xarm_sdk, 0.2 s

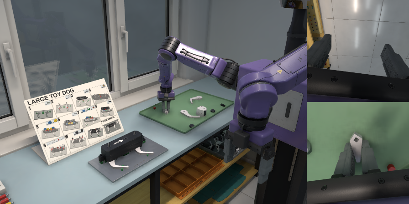R 77 -678 739, 0 0 -100, 89 -46 0, 18. L 492 151 1017, 0 0 -100, 0 100 0, 94. Base. Camera 1026 476 1461, -54 -73 -41, -80 60 -1
right.set_servo_cartesian([76.6, -678.5, 739.3, -179.8, -0.2, 62.3])
right.set_gripper_position(163)
left.set_servo_cartesian([491.8, 150.6, 1016.9, 180.0, 0.0, 180.0])
left.set_gripper_position(850)
base.move(0.0, 0.0, 0.0)

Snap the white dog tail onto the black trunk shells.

right.set_servo_cartesian([76.7, -678.6, 745.0, -179.8, -0.2, 62.3])
right.set_gripper_position(4)
left.set_servo_cartesian([491.7, 150.6, 1017.0, 180.0, 0.0, 180.0])
base.move(0.0, 0.1, 0.0)
